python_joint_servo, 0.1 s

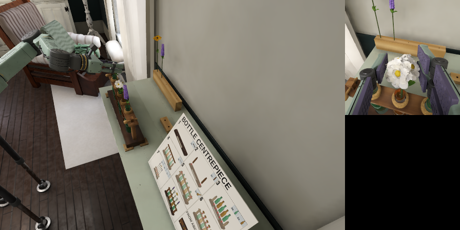R joints -53 100 71 128 -43 -96 96, 789 -20 281, 88 24 -41, 26 -96 0, 44. Torso joints 605. Base. Camera 663 -871 781, 34 63 -70, 91 -41 6
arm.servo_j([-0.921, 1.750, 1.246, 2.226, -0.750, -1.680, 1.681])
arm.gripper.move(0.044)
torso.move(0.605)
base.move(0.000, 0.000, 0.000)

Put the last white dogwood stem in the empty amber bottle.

arm.servo_j([-0.923, 1.735, 1.271, 2.239, -0.728, -1.677, 1.668])
arm.gripper.move(0.032)
